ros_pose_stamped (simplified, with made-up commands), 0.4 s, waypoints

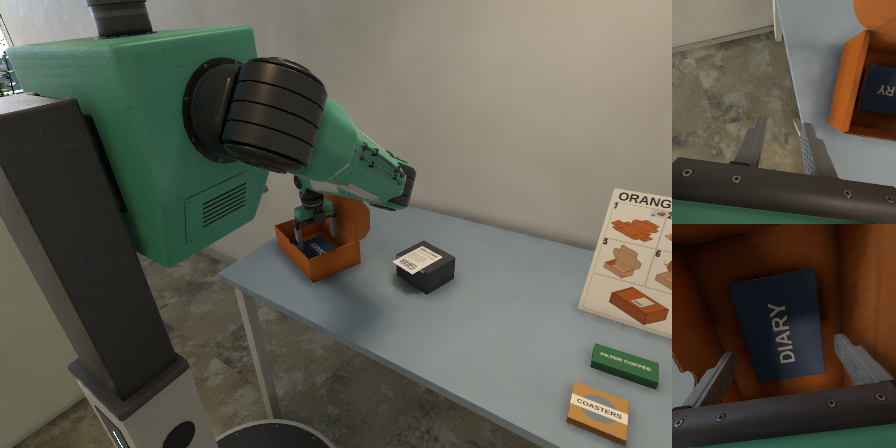R 530 123 57, 1 0 -100, 91 -40 1, 106. L 557 370 178, 23 -10 -97, -41 -91 -1, 37. Base. Camera -272 -607 712, 68 55 -49, 59 -80 -8
right_pose: {position: {x: 0.5301, y: 0.1233, z: 0.0573}, orientation: {x: 0.838, y: 0.545, z: 0.005, w: 0.002}}
right_gripper: {position: 0.1055}
left_pose: {position: {x: 0.5571, y: 0.3697, z: 0.1777}, orientation: {x: 0.970, y: -0.208, z: 0.126, w: 0.024}}
left_gripper: {position: 0.0370}
base: {forward: 0.0000, left: 0.0000, turn_left: 0.000}

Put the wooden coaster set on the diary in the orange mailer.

right_pose: {position: {x: 0.4919, y: 0.1077, z: 0.1373}, orientation: {x: 0.838, y: 0.545, z: 0.002, w: 0.002}}
left_pose: {position: {x: 0.5570, y: 0.3694, z: 0.1777}, orientation: {x: 0.970, y: -0.208, z: 0.126, w: 0.023}}
base: {forward: 0.0003, left: 0.0002, turn_left: 0.000}
